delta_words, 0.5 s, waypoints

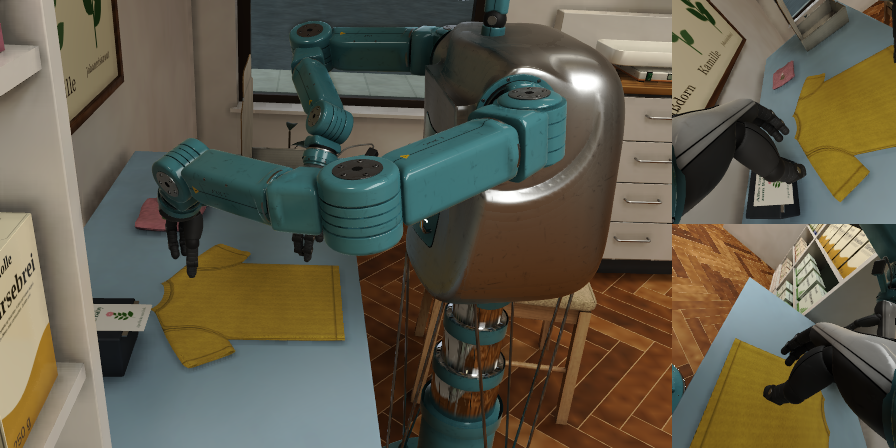R -13 571 1084, 0 100 0, -32 0 -95, 53, tips 15 16 125, 21 91 126, 4 77 125. L -216 539 948, 0 100 0, 41 0 -91, 52, tips 16 -12 125, 21 -80 125, 4 -77 126. Base. Camera 710, 2 44 90, 100 -5 0

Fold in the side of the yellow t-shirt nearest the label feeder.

R right 19 down 49 near 54 ccw 12 close 16t500505500i501483499m500494500 L right 9 down 67 near 17 cw 13 close 12t500491499i500508500m500505499
